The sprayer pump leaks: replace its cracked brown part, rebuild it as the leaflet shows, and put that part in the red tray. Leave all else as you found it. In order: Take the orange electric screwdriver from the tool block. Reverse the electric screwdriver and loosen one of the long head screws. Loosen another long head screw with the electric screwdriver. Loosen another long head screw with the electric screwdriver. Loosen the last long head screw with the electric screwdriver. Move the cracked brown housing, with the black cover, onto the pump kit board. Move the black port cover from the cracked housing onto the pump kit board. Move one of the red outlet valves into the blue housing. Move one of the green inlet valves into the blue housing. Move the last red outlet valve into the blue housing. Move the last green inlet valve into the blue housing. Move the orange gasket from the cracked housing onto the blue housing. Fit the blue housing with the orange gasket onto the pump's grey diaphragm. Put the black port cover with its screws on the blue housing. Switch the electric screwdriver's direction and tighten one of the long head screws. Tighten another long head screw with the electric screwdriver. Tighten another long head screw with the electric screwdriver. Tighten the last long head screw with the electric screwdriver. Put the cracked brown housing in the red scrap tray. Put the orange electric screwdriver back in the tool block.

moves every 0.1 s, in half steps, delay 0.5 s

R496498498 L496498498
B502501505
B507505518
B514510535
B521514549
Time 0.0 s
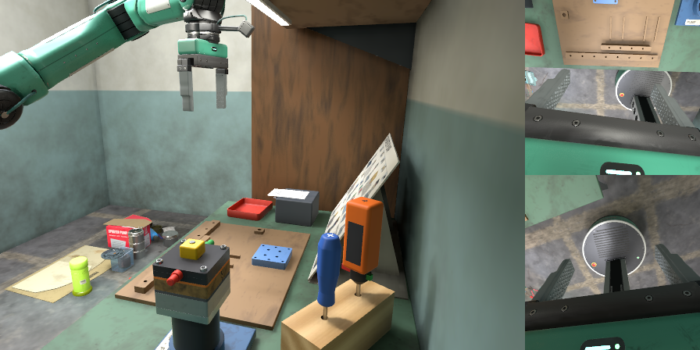C514 R394527336500600501458501409110e354484253 L471511432500600499458499409110e408454502

B525517560
B527519565
B526519566
B524517561
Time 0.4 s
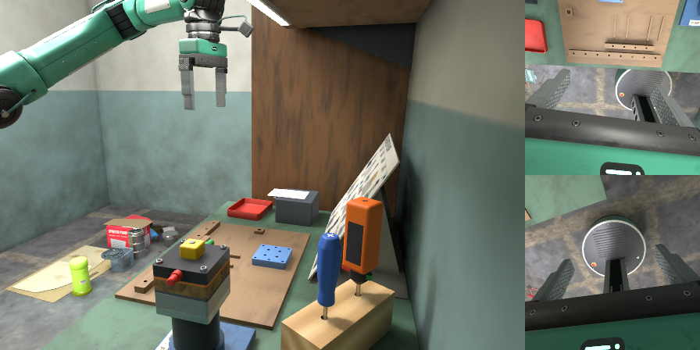C514 R397527339500600501461501408110e359484254 L471510438500600500461500408110e407454504

L492494498 B520514551
B515510536
B508505519
hold
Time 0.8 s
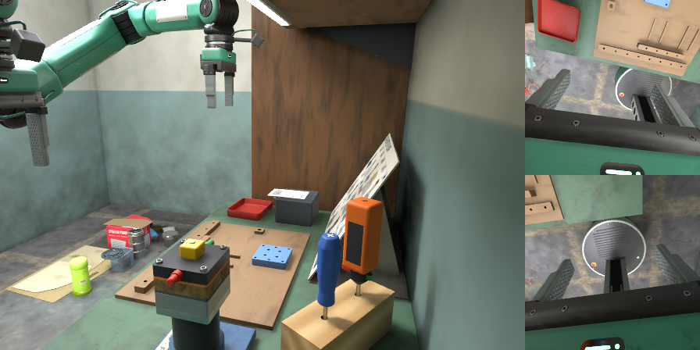C514 R420528361499600501479501402110e394484268 L474511470500600499478499402110e399454523

hold
hold
hold
hold
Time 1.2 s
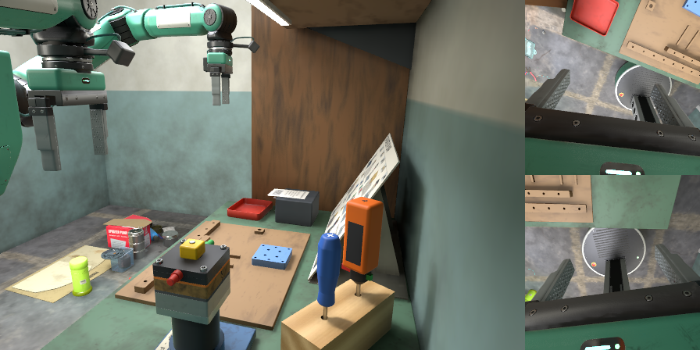C514 R432527379499600500492500400110e422484285 L471511495500600499492499400110e389454538

hold
hold
hold
hold
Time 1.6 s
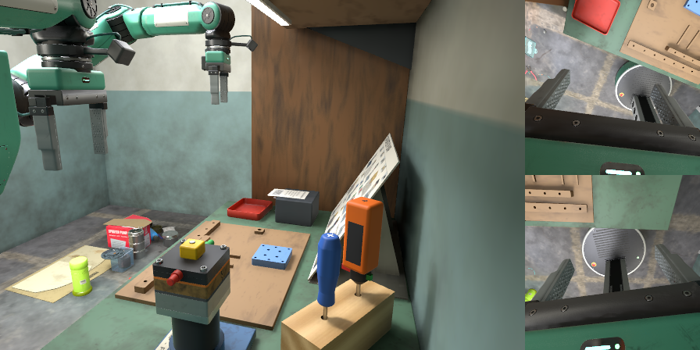C514 R432527378500600501492501400110e424484286 L470510494500600499492499400110e388454539

R501500498501500498462 L496500498501502498480
R518502499498504495500 L493506492500508491500
R538506500497510488500 L487514485499516482500
R565512503497518479500 L476526476495528472500
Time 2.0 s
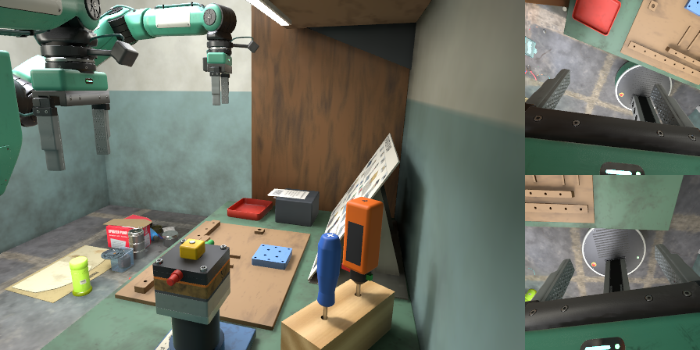C514 R432527379500600501492501400110e424484286 L471511495500600499492499400110e388454539

R584516503496522474500 L469536466491538463500
R597516505494524471500 L465540460488542459500
R602516503492524470500e516492533 L463542457483544459500
R604518503490524469500e517490539 L462542452478544461500
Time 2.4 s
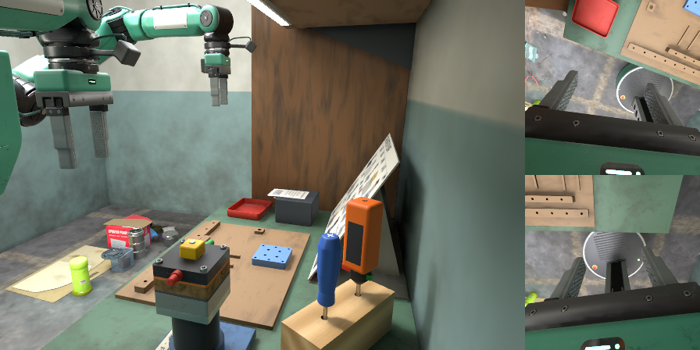C514 R435528379502600500490500400072e424484286 L470512494505600499488500401090e387455540

R605516502490526469500 L461540451475544462500
R603514501488526468500 L459538450475544464500
R601514500486524467500 L458538448471542467500
R601514500485524469500 L456538447468542470500
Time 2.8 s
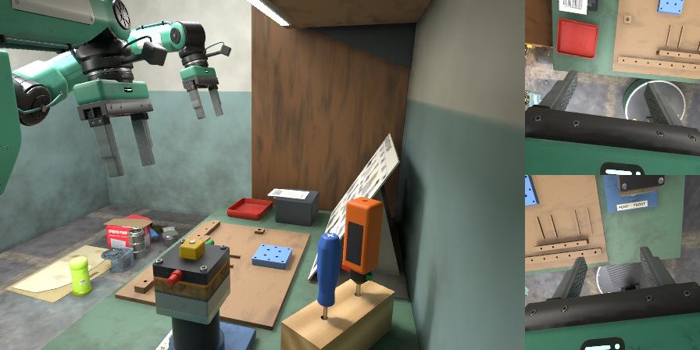C514 R454532380521598494474500403072e427484290 L464520487530595487461500408090e377468551

R601514500485526471500 L454538446465544471500e446654484
R599512499482526472500 L454536446463544474500
R599512499480526471500 L452536447462544478500
R599512499479524473500 L453534450462542483500
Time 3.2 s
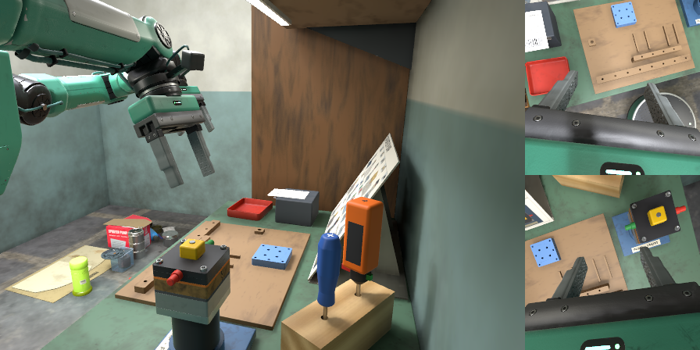C514 R477536381539590480456499410072e431482300 L456529477546579458433500426090e365501561

R597512500480524476500 L455530453463540485500
R592510500484518482500 L464520464470532489500
R585512501490510489500 L474512475479522493500
R564508500 L484504486490512498500
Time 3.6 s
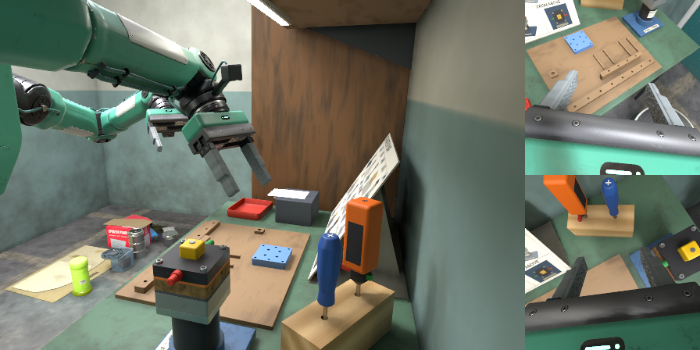C514 R499539381550577461439499421072e436483315 L447538466541554426412500452090e354535558

R541506501500500496500
R521502498 L495498498500500500500
hold
hold
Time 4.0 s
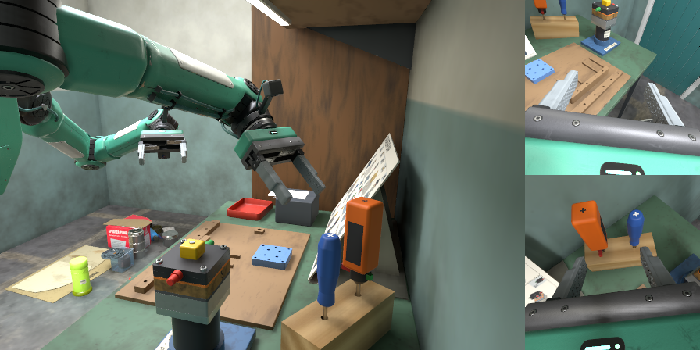C514 R521542381553563443427499431072e440488334 L439544457523529407403500476090e348557549

hold
hold
hold
R496496498
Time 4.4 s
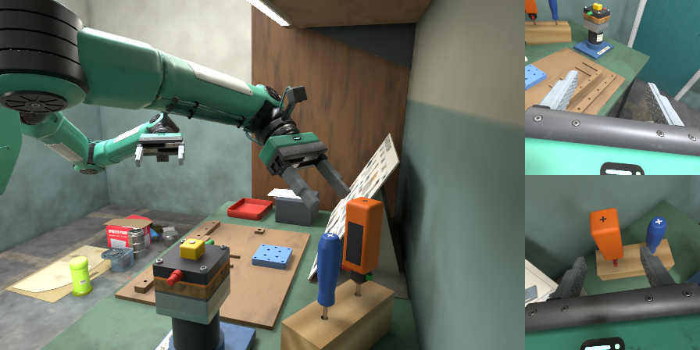C514 R529544382553562442426500432072e440492343 L437544456520526406402500479090e347561547

R495496498
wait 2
L496498498
hold
R503504493
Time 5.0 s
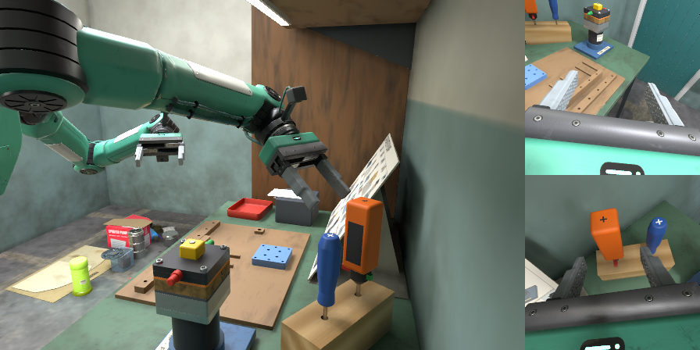C514 R529544382554561442427500432072e440492343 L437544456520526406402500479090e347561547

R511514485
R522526477
R529534471
R530534468
R528532469
R525528470
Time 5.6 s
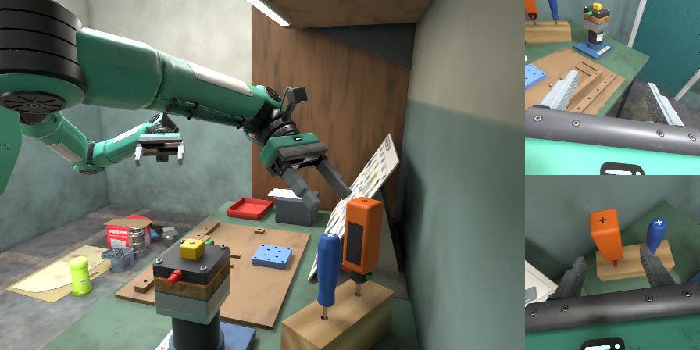C514 R530545381554561442427500432072e440493342 L437544456520526406402500479090e347561546

R525528470
R521526472
R518524475
R510516483
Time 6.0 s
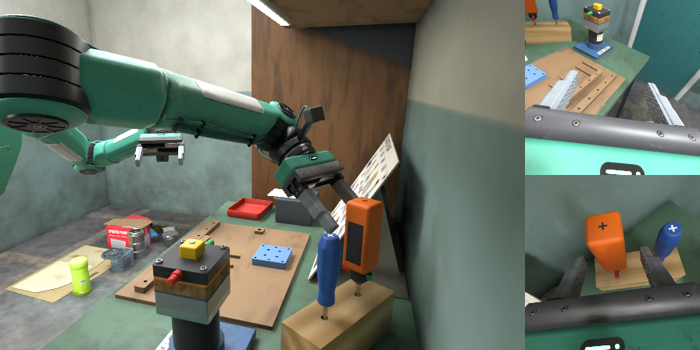C514 R536552375553562442427500432072e441498343 L437544456520526406402500479090e347561546

R504504491
hold
hold
R496498498500500500460
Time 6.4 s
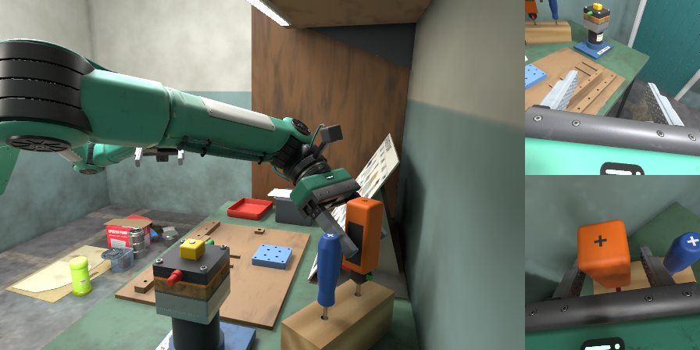C514 R542559369554562442426500432072e441503343 L437544456520526406402500479090e347561546

R496498498500500500460
R496498498500500500460
R496498498500500500460
R496498498500500500490
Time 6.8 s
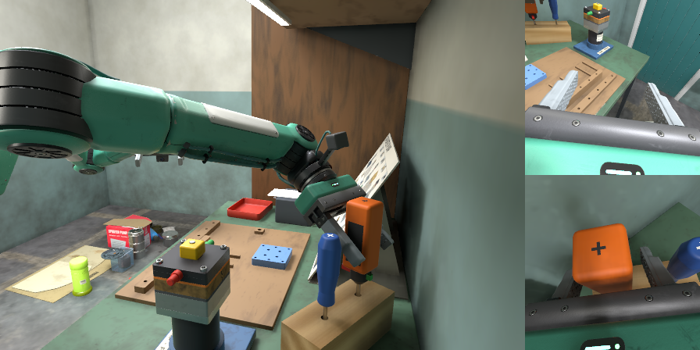C514 R543560368554561442427500432072e441505343 L437544456520526406402500479090e347561546

R496498498500500500490
R496498498500500500490
hold
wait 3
R496480498
